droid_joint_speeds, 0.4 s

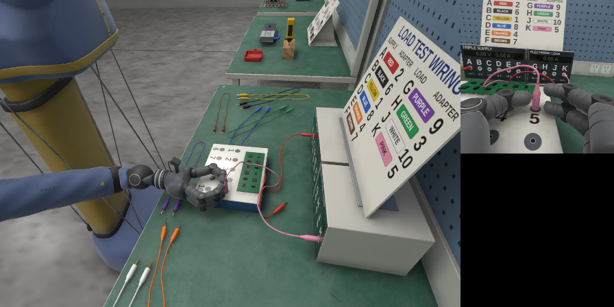R joints -7 54 -58 112 71 -11 122, 586 -409 870, 99 -15 -1, -15 -99 1, 17, tips 0 -20 158, 15 18 160, -15 21 159. Torso joints 844. Base. Camera 640 -906 1416, -5 76 -65, 100 2 -5

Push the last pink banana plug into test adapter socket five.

[-0.23, 0.04, 0.14, 0.23, 0.03, 0.05, -0.15, 0.86, 0.000, -0.002, 0.000, 0.000, 0.003, 0.000, 0.000, -0.001, 0.002, 0.002, 0.000, 0.000, 0.002]
